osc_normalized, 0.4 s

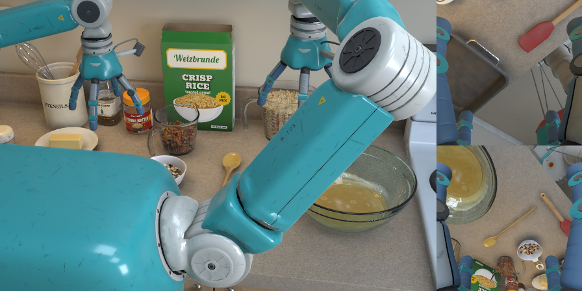R 340 -378 349, 0 0 -100, 0 100 0, 126, tips 0 -73 123, 72 0 123, 0 72 123, -72 0 123. L 418 22 268, 0 0 -100, 0 -100 0, 126, tips 0 73 123, 73 0 123, 0 -73 123, -73 0 123. Camera -552 -389 811, 83 15 -53, 17 -99 -2

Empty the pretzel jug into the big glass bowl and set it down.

[0.001, -0.003, -0.228, 0.000, 0.000, 0.000, -1.00, 0.000, 0.000, 0.000, 0.000, 0.000, 0.000, 0.000, 0.000, 0.000, 0.000, 0.000, 0.000, 0.000, 0.003, -0.231, 0.000, 0.000, 0.000, -1.00, 0.000, 0.000, 0.000, 0.000, 0.000, 0.000, 0.000, 0.000, 0.000, 0.000, 0.000, 0.000]
